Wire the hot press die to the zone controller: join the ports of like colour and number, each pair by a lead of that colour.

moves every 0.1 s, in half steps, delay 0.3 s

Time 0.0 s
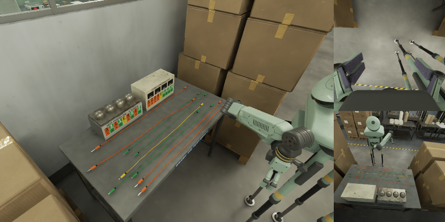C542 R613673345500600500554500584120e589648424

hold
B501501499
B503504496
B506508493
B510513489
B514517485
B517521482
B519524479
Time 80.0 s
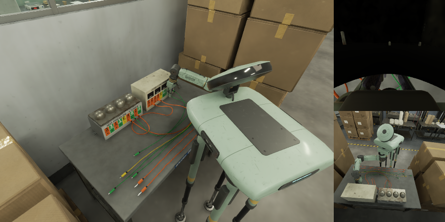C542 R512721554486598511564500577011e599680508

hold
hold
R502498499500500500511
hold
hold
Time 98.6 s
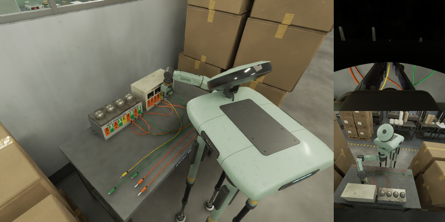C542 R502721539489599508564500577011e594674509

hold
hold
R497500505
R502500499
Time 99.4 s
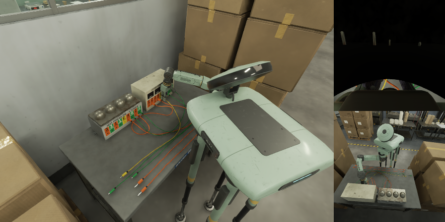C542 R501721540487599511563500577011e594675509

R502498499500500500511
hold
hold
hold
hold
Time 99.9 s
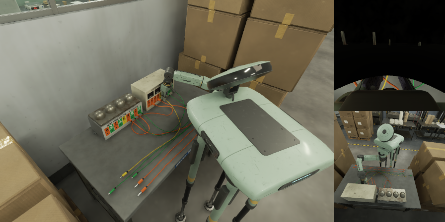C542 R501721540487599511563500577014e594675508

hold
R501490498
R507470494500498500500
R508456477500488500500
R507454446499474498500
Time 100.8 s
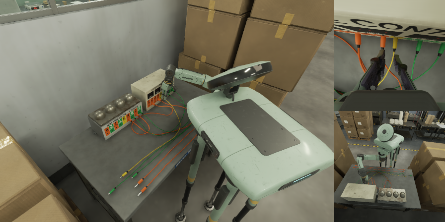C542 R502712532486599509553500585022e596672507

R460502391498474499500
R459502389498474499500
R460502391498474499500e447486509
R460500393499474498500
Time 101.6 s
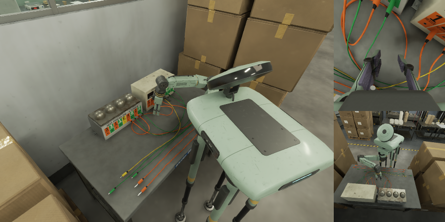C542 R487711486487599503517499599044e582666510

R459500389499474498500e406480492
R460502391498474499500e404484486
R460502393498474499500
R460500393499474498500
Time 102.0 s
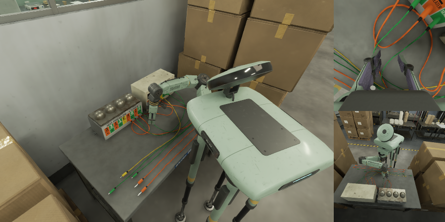C542 R479712463488599501497499600044e565663510

R459500389499474498500e381516472
R460500393499474498500e384522465
R460502393499474498500e393508454
R460502393500474500500e402494443
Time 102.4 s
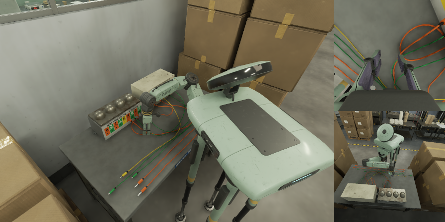C542 R470712440491600499478499598044e543659505

R460500393500474500500e408492435
R460500391500472500500e410494427
R460500391500472500500e414498421
R460502393500474500500e421500417
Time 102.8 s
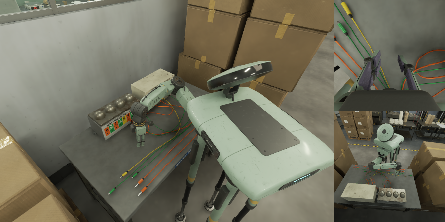C542 R462712417493600497460500591044e519661495

R460508393499472498500e425508414
R462518401499468498500e434514417
R472528425500470500500
R483534457500476500500
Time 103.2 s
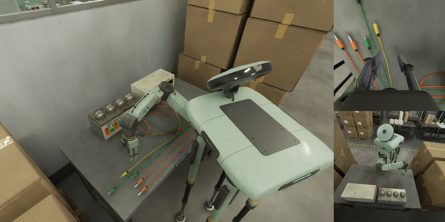C542 R454712393495600497442500582044e501660478

R494528487500484500500
hold
R500504500
hold
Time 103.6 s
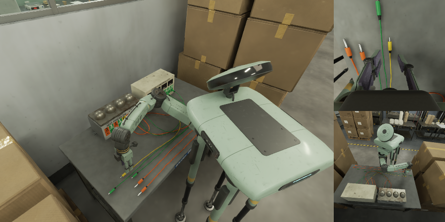C542 R449718380497600496427500569044e490664464

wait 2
R498510501500500500478
R496524501
R496542501
R496554499e494522502
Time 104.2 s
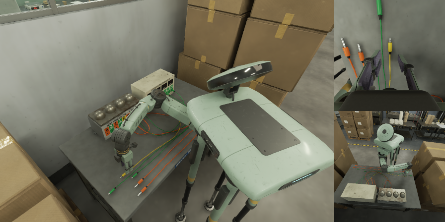C542 R449719380497600496426500567044e489665464

R496550499
R498534499500500500475
R500516500
R502506499
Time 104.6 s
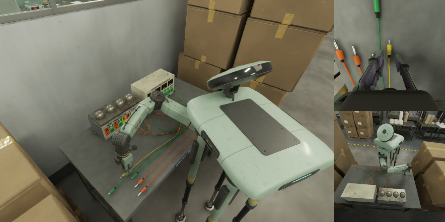C542 R448727380497600496426500567025e488669464

R500502500
hold
hold
R500480500
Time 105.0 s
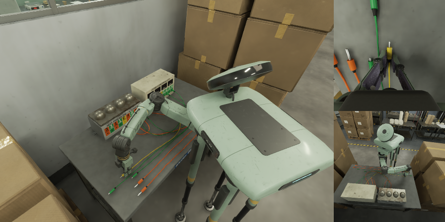C542 R448732380497600496426500567012e488671464

R501456502500504500500
R501432512500516500500e514462504
R501426525500530500500e522452512
R499444546500536500500
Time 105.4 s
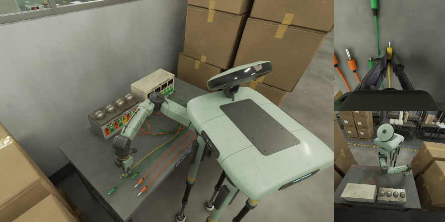C542 R448731380497600496426500567011e488670464

R499468567500538500500
R500486577500540500500
R499490582500540500500e542486550
R498492580500538500500e543486546
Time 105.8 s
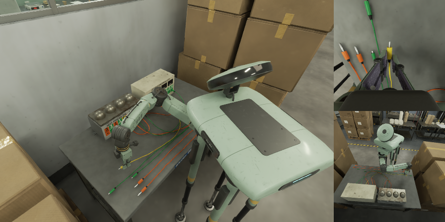C542 R448717385496600497440500580011e492662467

R499494582502540499500e544488543
R499498582502540499500e540502544
R499498582499538498500e534522546
R499500582499538498500e534524544
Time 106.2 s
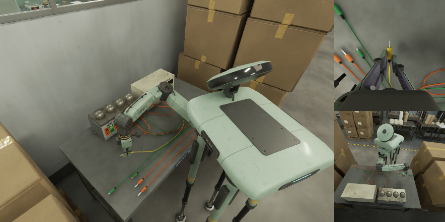C542 R448714402495600498465500594011e501660478

R501500581502540499500e538512539
R499500582502540499500e543498533
R499502582500540500500e544494531
R500502584500540500500
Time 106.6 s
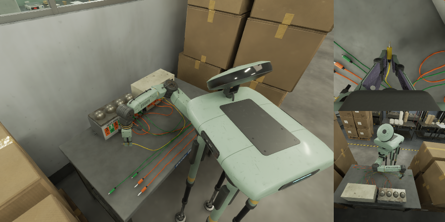C542 R447714419495600499493501600011e509663488

R500502584502540499500
R498502584502540499500
R495506581500538500500e535498519
R488514581500540500500
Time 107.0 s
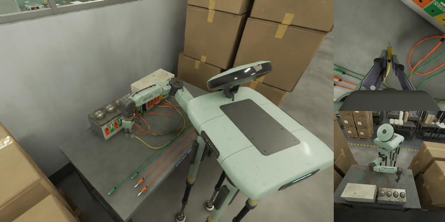C542 R447714437495600501523501597011e518663495

R482522574502538499500
R475530555502530501500
R475530535501520502500
R484518515501510502500
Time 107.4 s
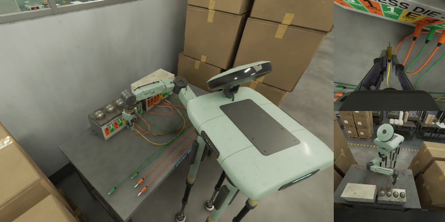C542 R446716454496600502550500587011e525663499

R493506506
hold
hold
R497500503
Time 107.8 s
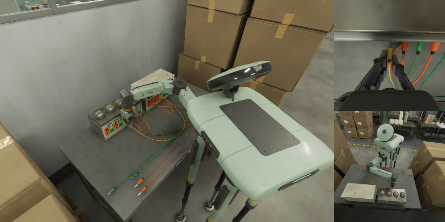C542 R441721463496600503564500577011e525666500

R492500507
R483500513
R477498519e487494491
R480500516e490496493
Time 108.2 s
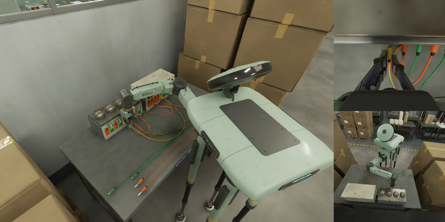C542 R440721463496600503564500577011e525666500

R485500513
R488500510
R490500509
R490500509
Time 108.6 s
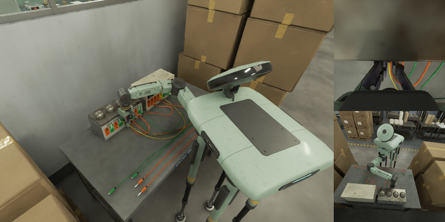C542 R437721466497600503563500577011e522666499

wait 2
R497500503
R504500499
R503500497
hold
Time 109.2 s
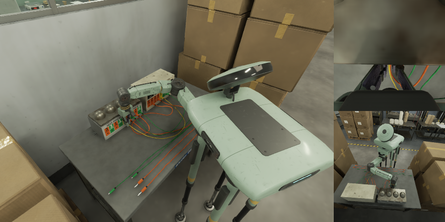C542 R437721466497600503563500578011e522666499

hold
R503498497499500498512
hold
hold
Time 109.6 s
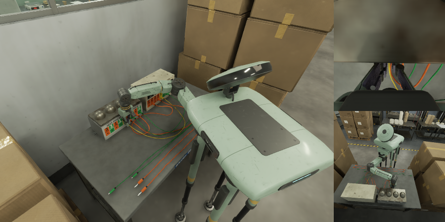C542 R437721466496600503563500577011e523666499

R500500500
hold
hold
R502490499
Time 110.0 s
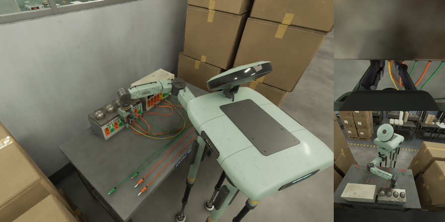C542 R437721466496600503563500577023e523666499

R505468496500498500500
R509456481501488502500
R516456454500474500500e502478493
R516468428500464500521e490480486
R508484408500460500500e471490479
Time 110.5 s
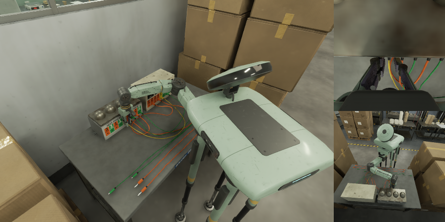C542 R438718466496600503563500578023e523665499

R500496394500460500500e456498471
R494500389499460498500e448500465
R495502391499460498500e447502461
R495502391500460500500e446502458
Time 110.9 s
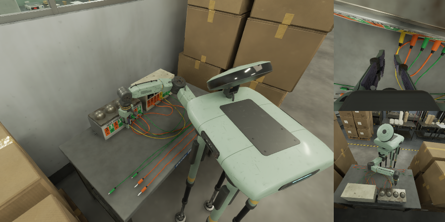C542 R441711452495600502543500590026e521661496

R495502391500460500500e447502453
R496502387498460501500e445502447
R494502389498460501500e446504443
R495502391500460500500e446506439
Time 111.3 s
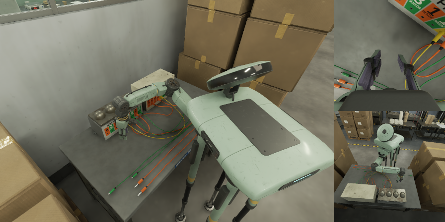C542 R440711429495600501516499599044e510661488

R495500391500460500500e447506432
R495500391498462501500e450506429
R495502391498462501500e453508426
R496502388500460500500e455508419
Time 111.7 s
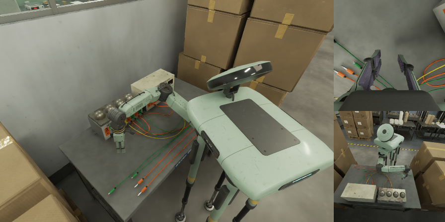C542 R439712405495600500486499599044e498662475

R496502388500460500500e461506416
R496502393498460501500e467506418
R495510399498460501500
R495520414501460502500
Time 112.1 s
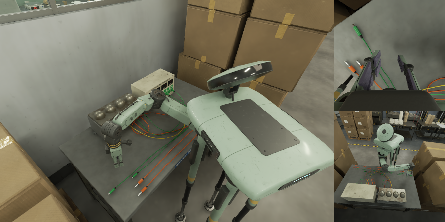C542 R438712382496600499458500591044e488663459

R496528438501466502500
R499532467498474501500
R499526490498484501500
R499514498
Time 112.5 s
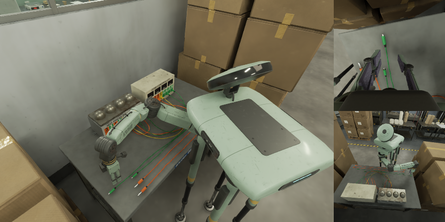C542 R437714360497600498433500574044e481666441

hold
hold
hold
R498510501500500500479
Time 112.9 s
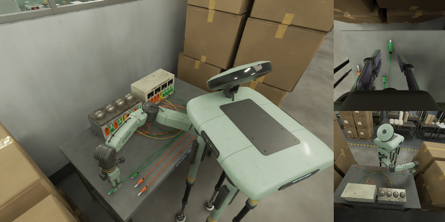C542 R437719356497600497424500565044e480670438

R496524501
R496544501e497516505
R496556499498498501500e495524506
R496550499e498520507
R498532501500500500477e499514504
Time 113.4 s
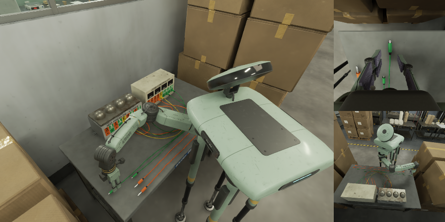C542 R437721356497600497424500565038e479671438

R500516500
R500508500
hold
hold
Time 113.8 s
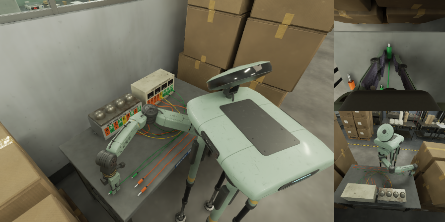C542 R436731356497600496423500564020e479675439

hold
R500484500
R501460502500504500500
R497432509500516500500
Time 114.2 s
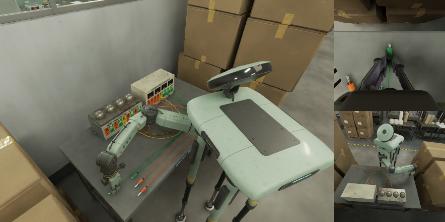C542 R436732356497600496424500564011e479675439

R491418519500526500500e512454505
R480422539500534500500
R471436557500536500500
R466450570499538498500
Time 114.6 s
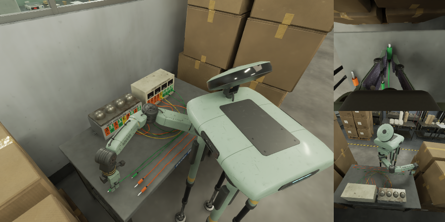C542 R436725357496600496427500568011e479672439

R464454575500538500500e516474533
R466458577500538500500e518474532
R469462578500538500500e517476530
R474472576500536500500
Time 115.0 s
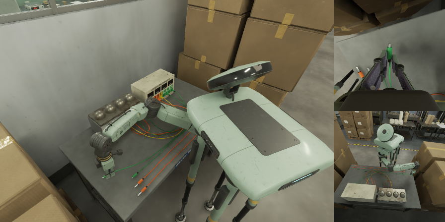C542 R430710368496600497446500584011e482665444

R478476575500536500500
R483484578502538499500
R490492578502536499500e520488538
R495500581500538500500e524490547
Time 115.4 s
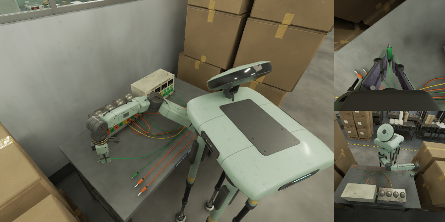C542 R424702384495600498472501596011e486660451

R501506581500538500500e528496552
R505516582500538500500e528502554
R511522578502536499500e530504554
R516530583502536499500e533506557
